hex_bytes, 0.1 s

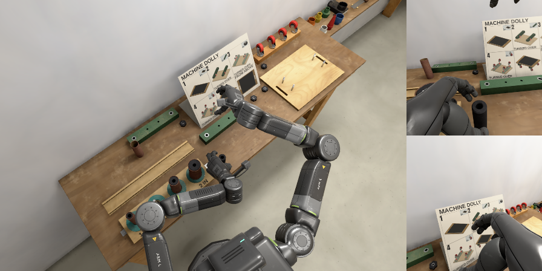R 39 889 614, -52 82 24, 18 -17 97, 74, tips 15 2 124, 24 91 125, 6 91 125, -10 40 66, -22 39 60. L 53 1092 452, 22 81 54, 79 18 -58, 59, tips 15 -9 124, 24 -84 125, 6 -83 125, -10 -40 66, -21 -39 59. Base. Camera 1200, -2 89 46, 100 3 0

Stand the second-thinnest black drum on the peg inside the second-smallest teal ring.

8008008008008008003948008008008008008008008008008008008008008008007FE8028348008008006F18017EC8008007E58038007F3800800800800800800800800800800
